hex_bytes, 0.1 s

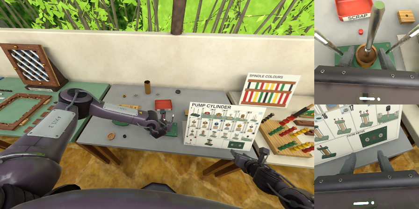R 450 614 189, 25 71 66, 94 0 -35, 50. L 47 611 394, 20 71 68, 96 0 -28, 56. Base. Camera 710, 0 74 67, 100 0 0

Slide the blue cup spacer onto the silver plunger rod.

8008008008008008008BF7FC8027D68008008007DE800800800
